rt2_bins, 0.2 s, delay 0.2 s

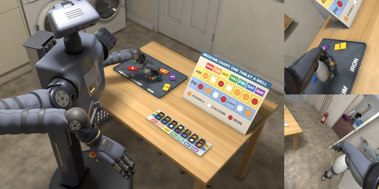R 382 -380 390, 0 0 -100, 100 0 0, 96, tips 15 -12 123, 21 106 124, 4 106 125, -13 107 122, -28 104 102. L 241 504 39, 0 0 -100, -88 -48 0, 4, tips 18 -33 106, 18 -60 108, 7 -44 66, -10 -41 59, -22 -41 54. Base. Camera 661 -912 1236, -24 70 -67, 95 33 0

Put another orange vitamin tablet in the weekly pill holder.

0 128 128 128 128 128 128 0 128 128 128 128 128 128 128 128 128 128 128 128 128 128 128 154 92 128 128 128 136 251 128 128 128 128 128 128 128 128 128 128 127 127 128 128 128 128 128 128
